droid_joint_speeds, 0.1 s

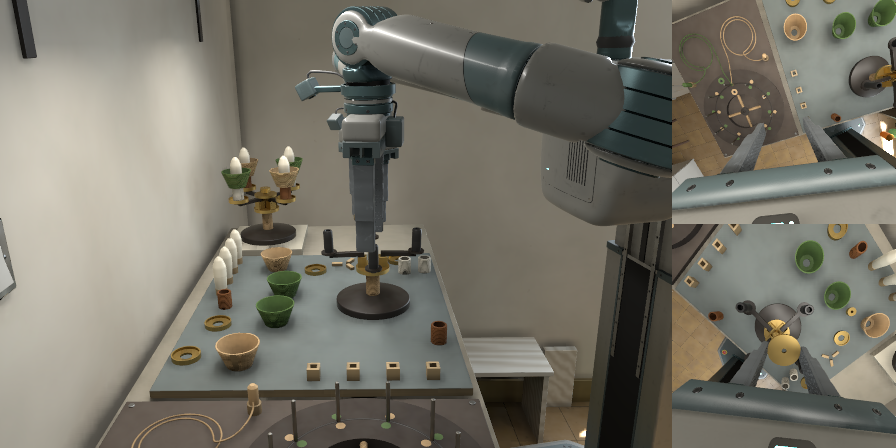R joints 106 24 -98 112 -77 83 -121, 519 -55 209, 0 -1 -100, 45 -89 1, 58. L joints 105 49 -86 100 -78 102 -148, 595 301 294, 0 0 -100, -36 -93 0, 70. Torso joints 740. Base. Camera 760 1056 564, -15 -94 -31, -99 16 -3

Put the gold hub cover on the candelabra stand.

[-0.11, -0.05, -0.09, 0.01, -0.14, -0.09, 0.03, 0.63, 0.01, 0.00, -0.02, 0.00, 0.01, -0.01, 0.00, 0.45, 0.000, 0.000, 0.000, 0.00]
